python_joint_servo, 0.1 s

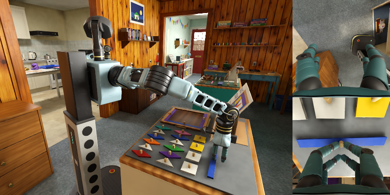R joints 55 108 -86 78 108 -63 -52, 239 -683 34, 0 0 -100, 95 31 0, 7, tips 19 -12 130, 19 12 130, -19 6 129, -19 -6 129. L joints -37 87 63 110 97 -115 109, 355 449 261, 0 0 -100, 0 -100 0, 112, tips 19 66 131, 19 -66 131, -19 -66 131, -19 66 131. Torso joints 642. Base. Camera -389 -890 504, 64 70 -31, 74 -68 0
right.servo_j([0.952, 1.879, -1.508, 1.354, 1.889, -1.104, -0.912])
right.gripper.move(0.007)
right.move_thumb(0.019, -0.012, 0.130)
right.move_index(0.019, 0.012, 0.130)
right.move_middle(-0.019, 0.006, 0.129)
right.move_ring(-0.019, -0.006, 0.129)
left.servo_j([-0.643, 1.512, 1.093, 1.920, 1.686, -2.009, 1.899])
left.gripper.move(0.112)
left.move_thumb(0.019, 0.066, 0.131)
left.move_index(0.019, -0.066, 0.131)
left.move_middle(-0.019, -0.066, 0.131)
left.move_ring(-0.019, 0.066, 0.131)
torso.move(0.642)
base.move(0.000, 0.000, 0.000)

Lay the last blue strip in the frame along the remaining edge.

right.servo_j([0.953, 1.892, -1.493, 1.367, 1.884, -1.119, -0.902])
right.gripper.move(0.000)
right.move_thumb(0.019, -0.004, 0.127)
right.move_index(0.019, 0.001, 0.125)
right.move_middle(-0.019, -0.001, 0.125)
right.move_ring(-0.019, 0.001, 0.126)
